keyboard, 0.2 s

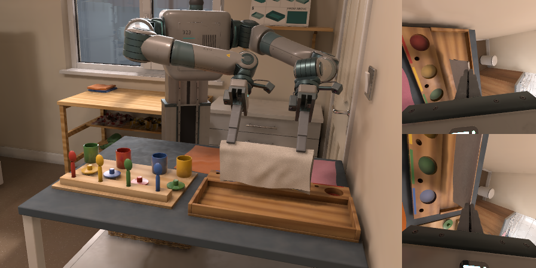R 95 337 1004, -18 72 -67, -18 -69 -70, 2. L 278 339 954, -18 72 -67, -18 -69 -70, 2. Base. Camera 505, 1 30 95, 100 -3 0

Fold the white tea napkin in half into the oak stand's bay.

R> a7 f4 s28 k3 j1 x2 L> a8 f5 s28 k4 j1 x2
